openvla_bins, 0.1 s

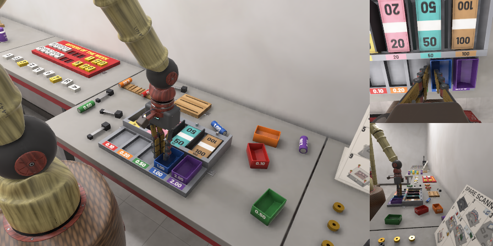R -70 94 862, -4 80 60, 82 37 -44, 16. Base. Camera 630, 4 -80 -60

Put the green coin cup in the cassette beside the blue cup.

128 125 126 128 128 128 31 128 128 128
